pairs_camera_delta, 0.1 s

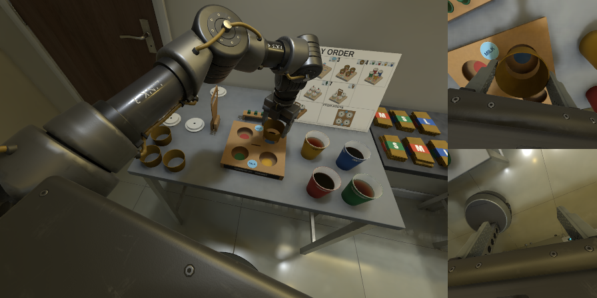R 578 197 250, 0 61 80, 92 31 -24, 110. L 189 -78 680, 0 61 80, 70 57 -43, 79. Base. Head 23 53. Camera 1378, 0 -61 -80

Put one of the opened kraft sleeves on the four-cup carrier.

R: position x=+0 y=+0 z=+0 | L: position x=+0 y=+6 z=+9 rotation rx=+0.1 ry=+0.0 rz=+0.0 grip=-2
